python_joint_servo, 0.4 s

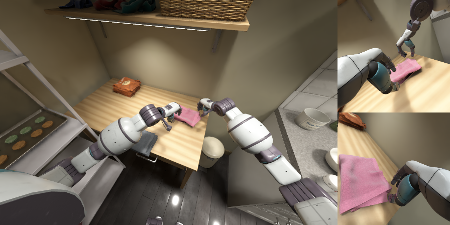R joints 49 33 -43 97 32 -55 19, 770 -107 872, 16 8 -98, 90 40 18, 36, tips 21 30 153, 30 86 154, 6 86 155. L joints 32 36 -35 124 18 -60 27, 625 72 940, 31 -14 -94, -85 40 -34, 40, tips 21 -28 153, 30 -88 155, 6 -88 154. Torso joints 532. Base. Head 12 48. Camera 151 16 1507, 65 14 -74, 21 -98 0
right.servo_j([0.847, 0.573, -0.742, 1.690, 0.562, -0.964, 0.337])
right.gripper.move(0.036)
right.move_thumb(0.021, 0.030, 0.153)
right.move_index(0.030, 0.086, 0.154)
right.move_middle(0.006, 0.086, 0.155)
left.servo_j([0.560, 0.630, -0.613, 2.170, 0.316, -1.042, 0.475])
left.gripper.move(0.040)
left.move_thumb(0.021, -0.028, 0.153)
left.move_index(0.030, -0.088, 0.155)
left.move_middle(0.006, -0.088, 0.154)
torso.move(0.532)
base.move(0.000, 0.000, 0.000)
head.move(0.209, 0.837)

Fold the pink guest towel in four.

right.servo_j([0.821, 0.558, -0.738, 1.681, 0.510, -0.954, 0.370])
right.gripper.move(0.037)
right.move_index(0.030, 0.087, 0.154)
right.move_middle(0.006, 0.086, 0.154)
left.servo_j([0.560, 0.629, -0.612, 2.170, 0.316, -1.043, 0.476])
